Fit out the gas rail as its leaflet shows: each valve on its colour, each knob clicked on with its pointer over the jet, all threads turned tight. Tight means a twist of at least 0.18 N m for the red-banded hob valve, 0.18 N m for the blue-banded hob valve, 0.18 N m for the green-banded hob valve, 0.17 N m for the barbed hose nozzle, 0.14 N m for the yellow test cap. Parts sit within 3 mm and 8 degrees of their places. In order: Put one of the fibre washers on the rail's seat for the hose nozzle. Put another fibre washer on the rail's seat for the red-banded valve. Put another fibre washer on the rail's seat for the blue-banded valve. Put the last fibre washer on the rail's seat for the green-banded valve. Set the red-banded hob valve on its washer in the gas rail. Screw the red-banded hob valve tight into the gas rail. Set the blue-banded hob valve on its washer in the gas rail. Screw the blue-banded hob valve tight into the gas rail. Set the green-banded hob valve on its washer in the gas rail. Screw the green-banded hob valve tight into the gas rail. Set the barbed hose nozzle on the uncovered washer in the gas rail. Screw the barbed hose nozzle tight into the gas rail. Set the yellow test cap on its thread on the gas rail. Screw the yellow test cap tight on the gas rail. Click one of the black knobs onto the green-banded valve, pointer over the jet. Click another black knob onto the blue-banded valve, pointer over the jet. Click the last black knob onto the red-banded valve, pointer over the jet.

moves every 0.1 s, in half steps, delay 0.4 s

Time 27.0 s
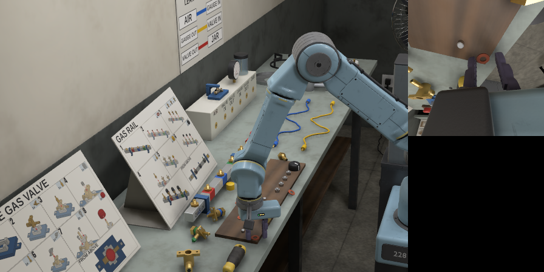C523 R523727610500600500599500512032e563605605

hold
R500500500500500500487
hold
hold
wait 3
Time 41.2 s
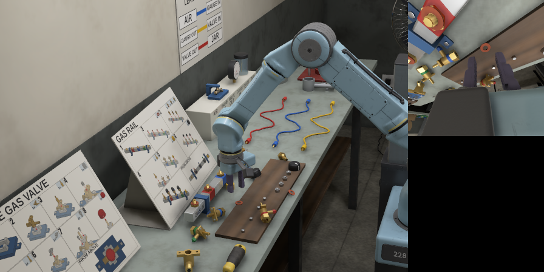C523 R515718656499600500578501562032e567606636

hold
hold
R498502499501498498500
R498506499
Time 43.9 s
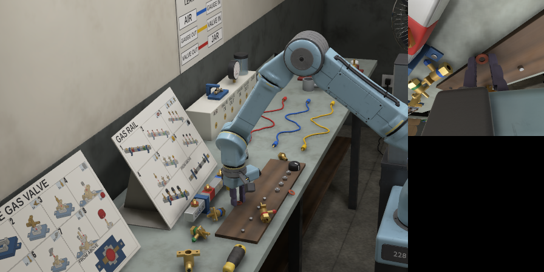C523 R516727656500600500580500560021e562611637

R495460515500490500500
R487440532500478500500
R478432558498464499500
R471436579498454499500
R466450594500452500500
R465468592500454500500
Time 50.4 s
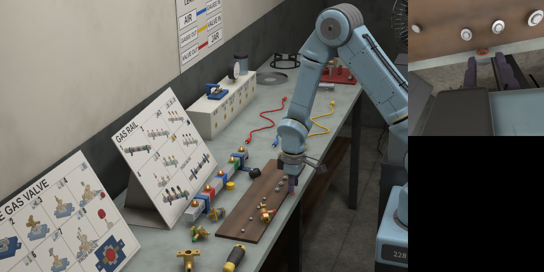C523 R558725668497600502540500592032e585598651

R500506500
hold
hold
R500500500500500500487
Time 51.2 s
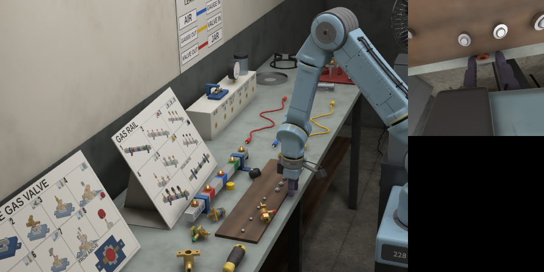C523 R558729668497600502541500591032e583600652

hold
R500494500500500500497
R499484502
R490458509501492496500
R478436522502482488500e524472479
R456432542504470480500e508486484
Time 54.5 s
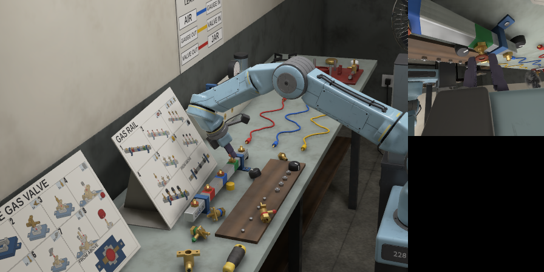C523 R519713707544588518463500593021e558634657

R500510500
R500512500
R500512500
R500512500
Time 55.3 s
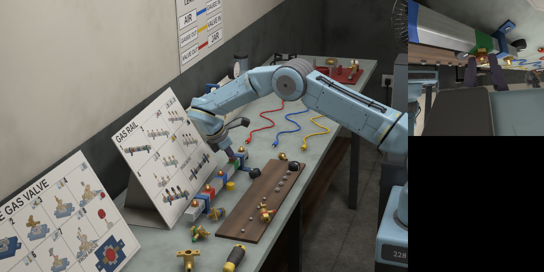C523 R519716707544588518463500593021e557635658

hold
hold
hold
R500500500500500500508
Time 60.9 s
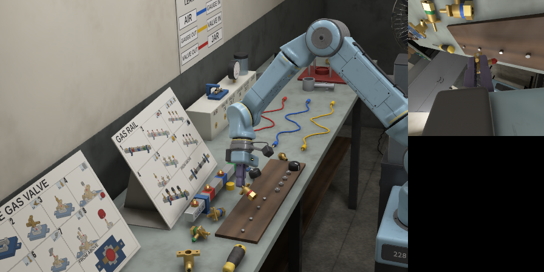C523 R517708650487582444528558577007e583611667

R458474526509438575500
R455476527511442575500
R455482527511450569500
R458488526510458558500
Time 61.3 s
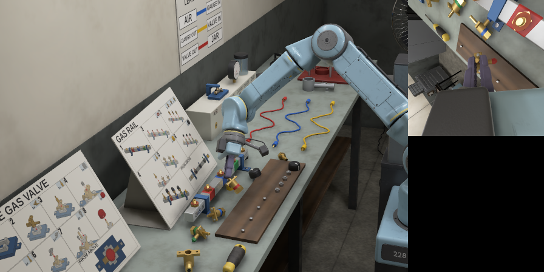C523 R510704654478574437466555577007e587619677

R473498516507476536500
R492508504
hold
hold
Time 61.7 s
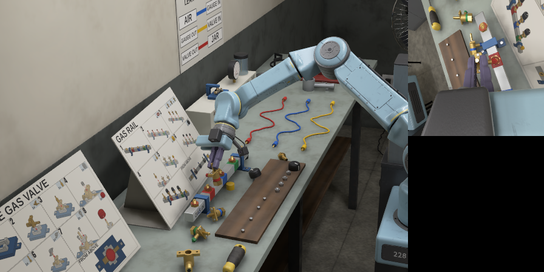C523 R500699660468565431417516553007e590632687

hold
R500500500
R500504500
R500508500
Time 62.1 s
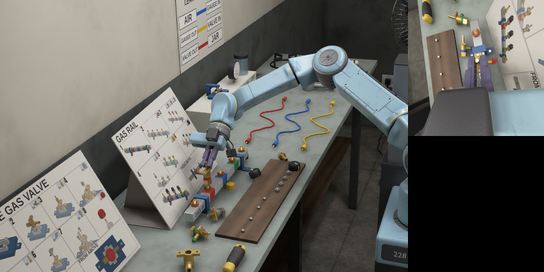C523 R497699662466562429410501544007e589638689

R500508500
R500508500
R500508500
R500508500
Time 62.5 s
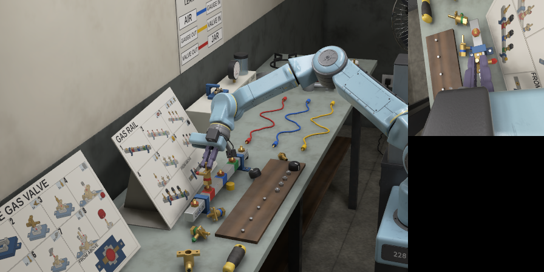C523 R497700662466562429410501544007e589638689

R500506500
hold
R500500500500500500500
hold
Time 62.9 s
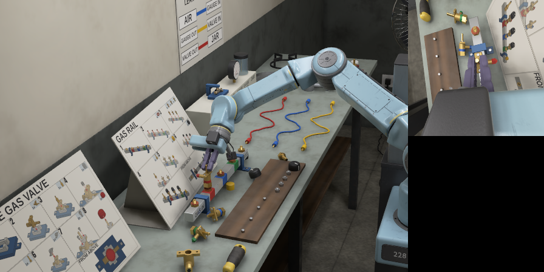C523 R497701662466562429410501544007e589639690

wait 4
R500500500500500500517
hold
hold
hold
R498500499500500500534
R502498501
R508496503
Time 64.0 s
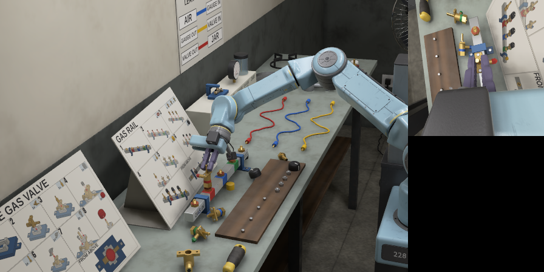C523 R497701662466562429410501544013e589639690

R514482509507510485500
R518462515517522463500
R504458508525534449500
R479468499534544444500
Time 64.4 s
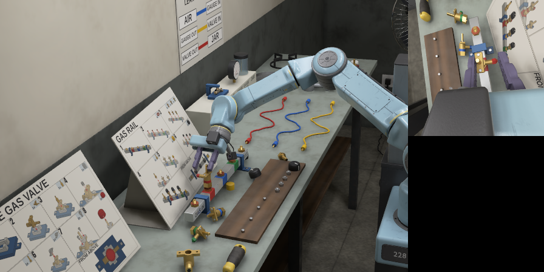C523 R497701662466562429410501544049e590639690

R460488493537550445500
R455508489540554450500
R461532491543558455500
R467548493545558460500
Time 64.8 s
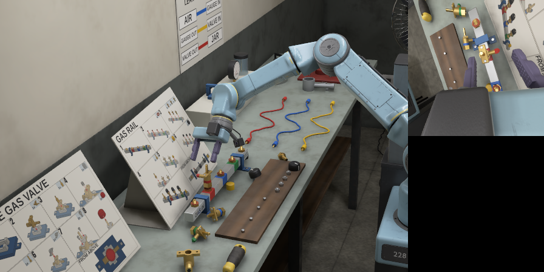C523 R500695664471576441420515558058e588625681

R476552496539550471500
R488554498532538481500
R497544501520522490500
R500528500508508494500
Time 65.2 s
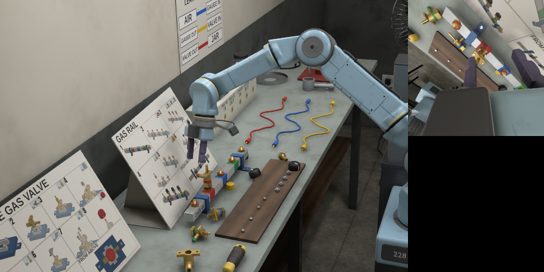C523 R491698662490597479462516591058e566616652

R501512511
R501506523
R509502535
R525502544
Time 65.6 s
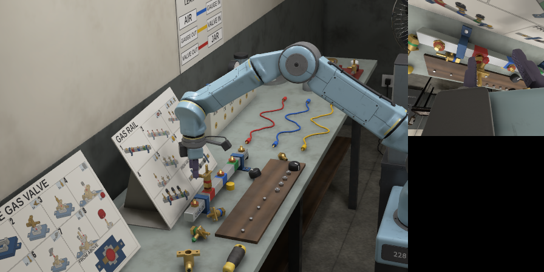C523 R488707662499600499485501599058e559620644

R540500539
R551500524e535470522
R553500499
R549500479
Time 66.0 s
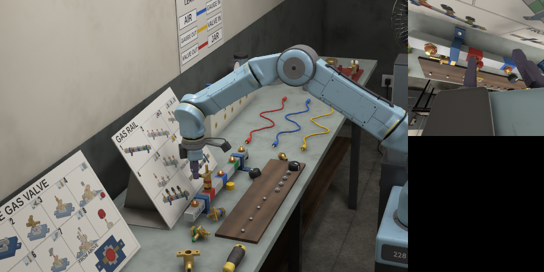C523 R489709666500600500486500599058e559621645

R534500456
R515500444
R491500444
R469500454
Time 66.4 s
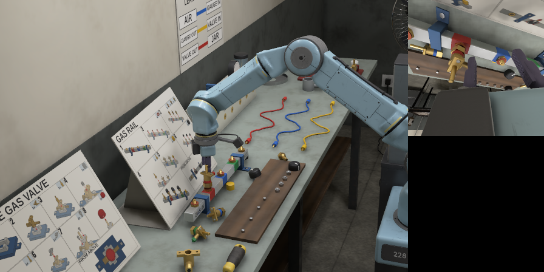C523 R500709671500600500486500599058e567613649

R453502471500500500500
R446502492
R448500516
R458500538
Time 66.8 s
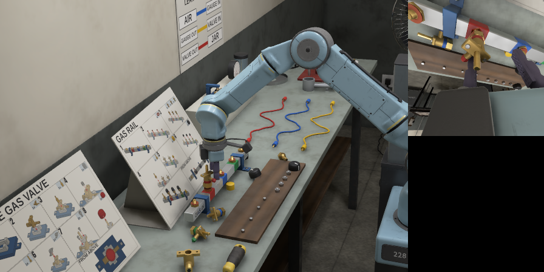C523 R502709660500600500486500599058e565611643

R480500552
R502502558
R525500551
R542500537
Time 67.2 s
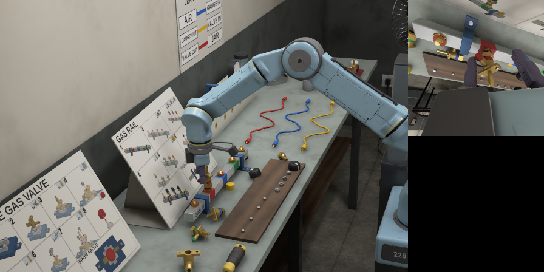C523 R491709660500600500486500599058e559619643

R552500513
R554500491
R545500467e528462492
R529500451
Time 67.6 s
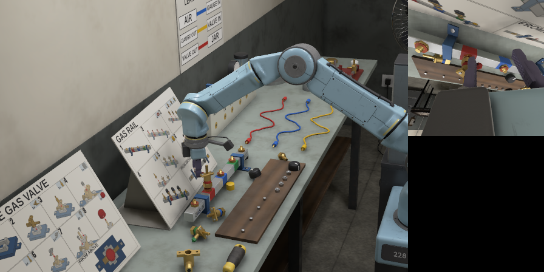C523 R491709670500600500486500599058e560621648

R505500447
R482500446
R463500460
R449502476
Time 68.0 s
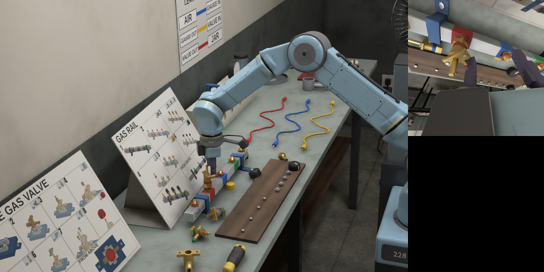C523 R502709669500600500486500599058e567613648

R445502500
R450502523
R466500544
R488500555
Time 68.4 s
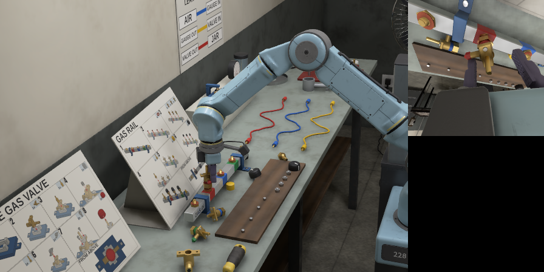C523 R500709658500600500486500599058e565612643

R511500556
R532500549
R547500529
R555500506
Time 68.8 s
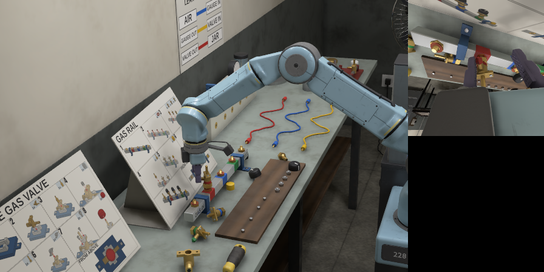C523 R490710662500600500486500599058e559620644

R551500481
R541500461
R520500448
R496500444e497488478
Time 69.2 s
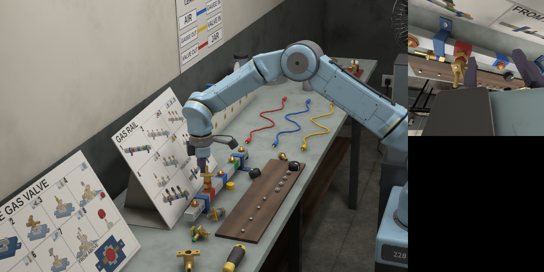C523 R495710672500600500486500599058e563619649

R474500451
R458502463
R446502486
R444500511
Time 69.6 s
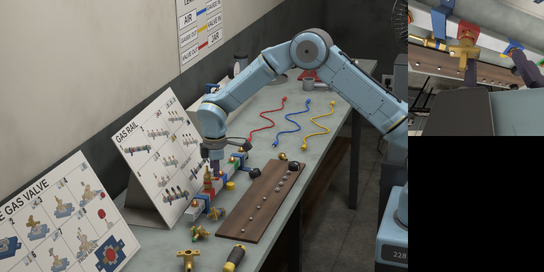C523 R503710663500600500486500599058e567611645

R457500534
R473500548
R496502556
R519502555
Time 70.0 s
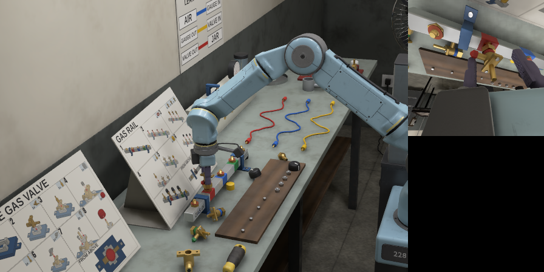C523 R495710657500600500486500599058e562615642

R539500541
R552500522
R554500495
R549500474
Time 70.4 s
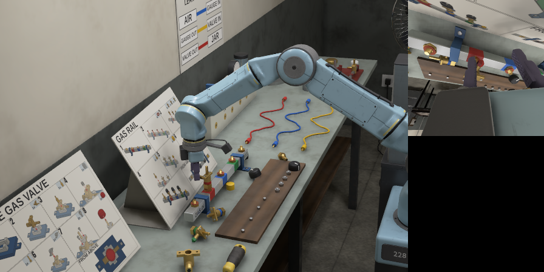C523 R489710666500600500486500599058e559621646

R532500456
R512500445
R487500445
R467500453e481512481
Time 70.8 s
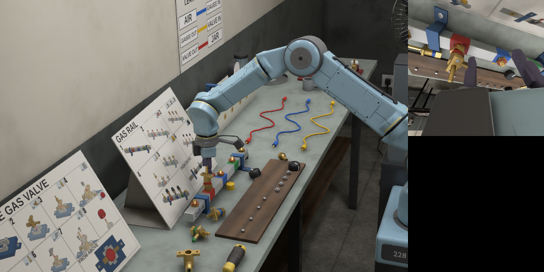C523 R499710671500600500486500599058e565616649

R452500473
R446500497
R451502513
R468502521
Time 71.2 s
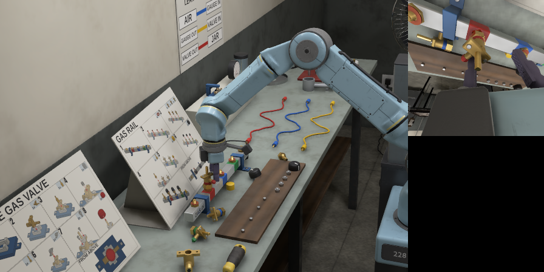C523 R502710661500600500486500599058e566611644

R483500518
hold
hold
R500498500
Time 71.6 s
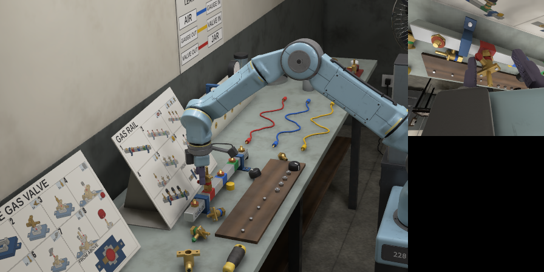C523 R492710659500600500486500599058e560618643

R501492498
R506484496500500500495
R524464485
R540452475
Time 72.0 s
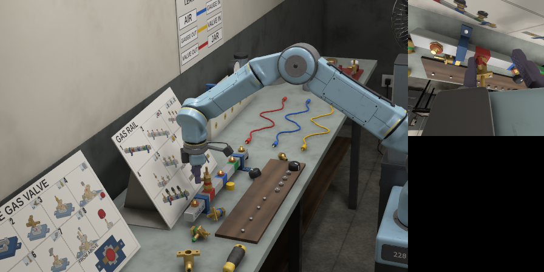C523 R490710661500600500486500599058e559620644

R538480481
R523524495
R509536505
R502518507
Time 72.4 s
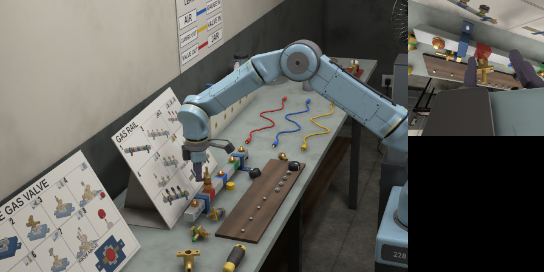C523 R492707660500600500486500599053e561616642

R499506504
hold
hold
R500502500500500500460
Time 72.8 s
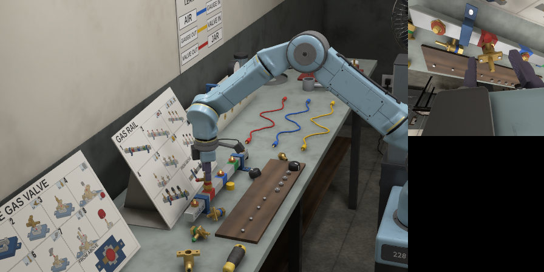C523 R497707658500600500486500599053e564612642

R500502500500500500460
R500500500500500500460
R500498500500500500460
R501498498500500500490
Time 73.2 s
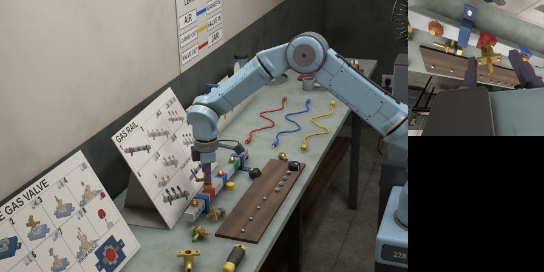C523 R497708658500600500486500599053e564612642

R501498498500500500490
R501498498500500500490
hold
hold
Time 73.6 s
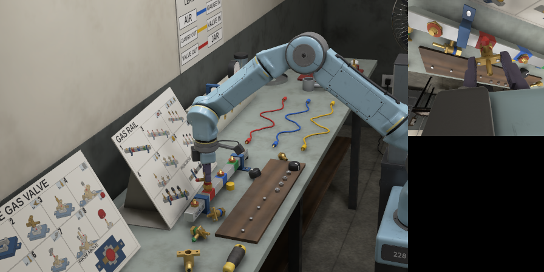C523 R497708658500600500486500599039e564613642

hold
R499498497500510500500
R496498499500522500500
R494498500500536500500
R492498499500548500500
R491498501500552500500
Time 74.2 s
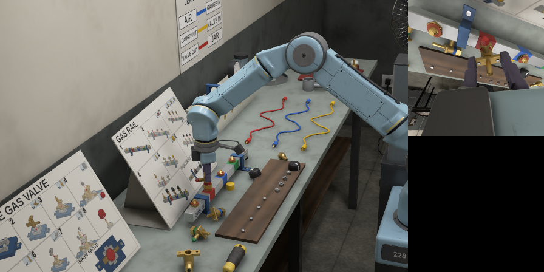C523 R497708658500600500486500599039e564613642

R491498501500550500500
R493498502500542500500
R496498501500530500500e496502499
R498498499500516500500
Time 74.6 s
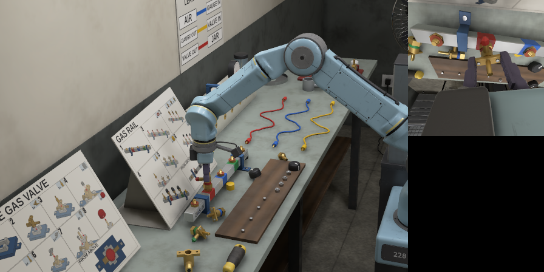C523 R496708658500600500511500599039e562613640

R498498499
hold
hold
R498498499500502500511
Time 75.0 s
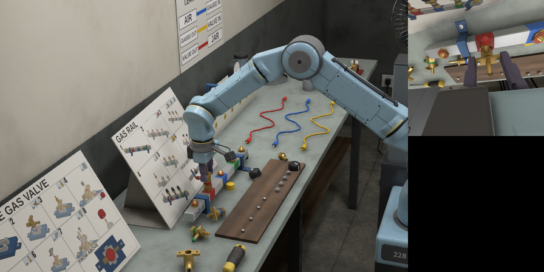C523 R495708659500600500540500592039e561614638

hold
hold
hold
R501498498
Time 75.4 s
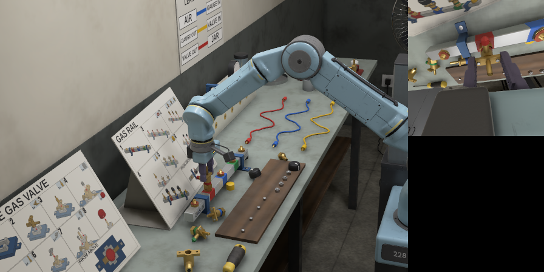C523 R494708659500600500542500591039e561614638

R499492496
R511474487502490501500
R532454473506472500500
R551446450512450496473
R557460424515428492500
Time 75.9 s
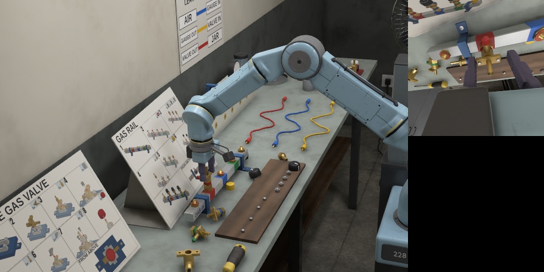C523 R494708659500600500542500591050e561614638

R550484407518414489472
R537512403520410486500
R507546416519412481500
R474574440518414479500
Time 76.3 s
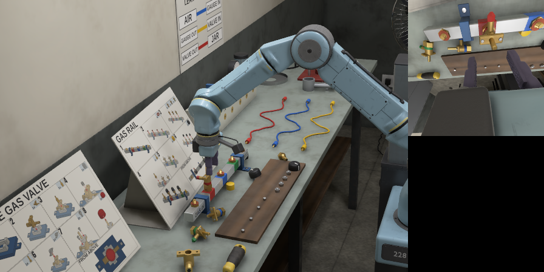C523 R502698650501600506516494598047e569601630

R456582473515430480500e434566484
R460566501511454487500
R474546514504476493500
R487526513503492499500
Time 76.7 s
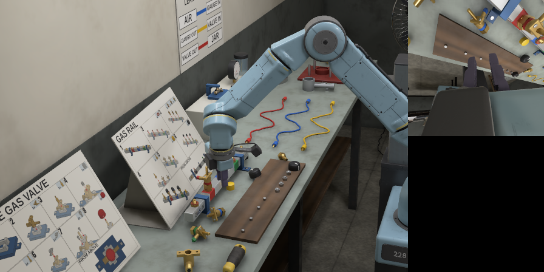C523 R508701633503598520458483589022e569599621

R497512508
R499504502500500500500
hold
hold
